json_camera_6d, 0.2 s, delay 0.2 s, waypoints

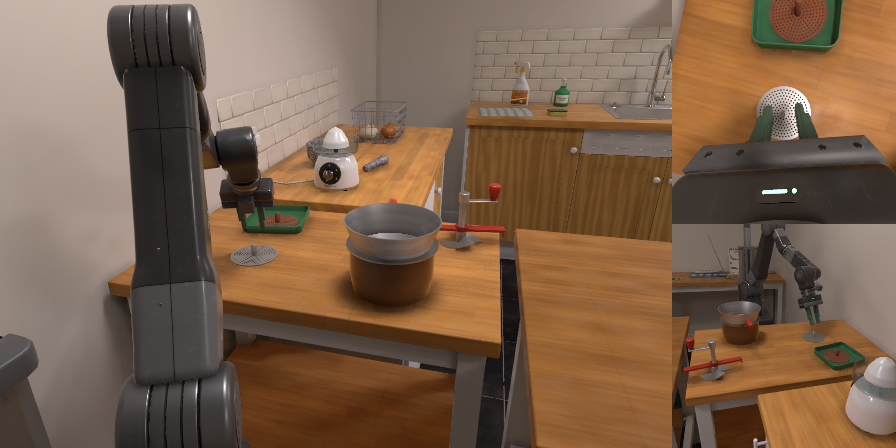R -193 -4 1098, 0 66 75, 100 -4 3, 30. Base. Camera 1398, -2 -92 -38
{"arm": {"position": [-0.193, -0.004, 1.098], "rotation": [-0.050, -0.751, 0.658, 0.999, -0.037, 0.033], "gripper": 0.030}, "base": [0.000, 0.000, 0.000]}

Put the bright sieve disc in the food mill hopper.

{"arm": {"position": [-0.196, 0.006, 1.072], "rotation": [-0.050, -0.747, 0.663, 0.999, -0.037, 0.034], "gripper": 0.030}, "base": [0.000, 0.000, 0.000]}
